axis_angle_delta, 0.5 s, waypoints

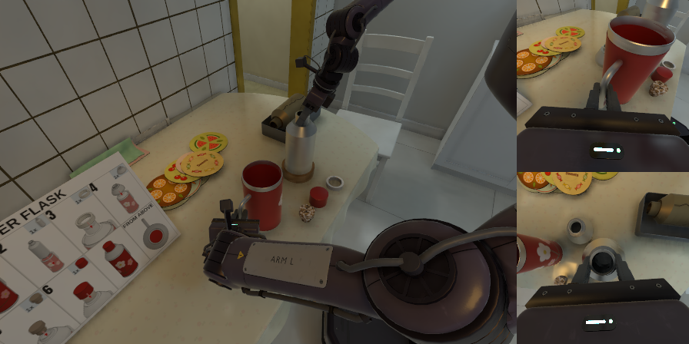R 442 -303 238, 39 -9 -92, -21 -98 0, 43. L 570 15 127, 13 -87 -47, -99 -14 0, 11. Base. Camera 415 413 689, 17 -70 -70, -98 -20 -4

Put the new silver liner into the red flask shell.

right position: 0.0 0.0 8.3; rotation: 0.06 -0.15 0.99 2.7; gripper: 3.3
left position: 0.0 0.0 0.0; rotation: -0.61 -0.79 -0.08 0.2; gripper: 0.0
base: 0.0 0.0 0.0
